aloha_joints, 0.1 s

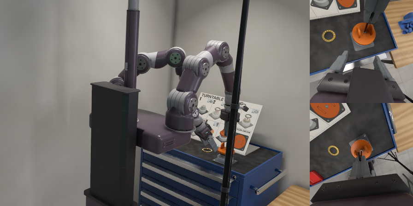R joints 1 28 26 91 0 35 -163, 467 -196 154, 0 1 -100, -32 -95 0, 4. L joints -55 39 25 104 40 -26 -13, 379 -154 99, 52 -26 -81, -43 -90 0, 80. Torso joints 914. Base. Camera -1048 -1006 701, 73 64 -24, 67 -74 6
[-0.957, 0.683, 0.431, 1.819, 0.700, -0.451, -0.222, 0.85, 0.016, 0.484, 0.462, 1.593, 0.009, 0.603, -2.841, 0.04, 0.914, 0.000, 0.000, 0.000]

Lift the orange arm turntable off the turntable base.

[-0.957, 0.683, 0.432, 1.820, 0.699, -0.452, -0.221, 0.85, 0.010, 0.475, 0.456, 1.595, -0.004, 0.617, -2.555, 0.00, 0.914, 0.000, 0.000, 0.000]
